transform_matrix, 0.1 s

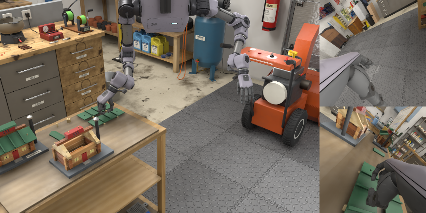R 330 -373 789, 4 -5 -100, 54 -84 6, 10, tips 16 28 109, 22 62 109, 5 44 74, -11 40 66, -27 37 60. L 302 444 849, 0 0 -100, -100 0 0, 96, tips 15 12 123, 26 -105 124, 5 -106 125, -16 -106 122, -40 -102 103. Base. Camera 1980 -159 1755, -87 6 -49, 7 100 -1
right matrix: 0.841 0.539 0.040 0.330 0.541 -0.840 -0.049 -0.373 0.007 0.063 -0.998 0.789; gripper: 0.010; thumb: 0.016 0.028 0.109; index: 0.022 0.062 0.109; middle: 0.005 0.044 0.074; ring: -0.011 0.040 0.066; little: -0.027 0.037 0.060
left matrix: 0.001 -1.000 0.001 0.302 -1.000 -0.001 0.000 0.444 0.000 -0.001 -1.000 0.849; gripper: 0.096; thumb: 0.015 0.012 0.123; index: 0.026 -0.105 0.124; middle: 0.005 -0.106 0.125; ring: -0.016 -0.106 0.122; little: -0.040 -0.102 0.103
base: 0.000 0.000 0.000

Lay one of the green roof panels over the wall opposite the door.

right matrix: 0.848 0.528 0.040 0.325 0.529 -0.847 -0.051 -0.373 0.007 0.065 -0.998 0.781; gripper: 0.008; thumb: 0.016 0.028 0.108; index: 0.023 0.062 0.109; middle: 0.005 0.044 0.075; ring: -0.011 0.040 0.067
left matrix: 0.001 -1.000 0.002 0.302 -1.000 -0.001 -0.001 0.443 0.001 -0.002 -1.000 0.849
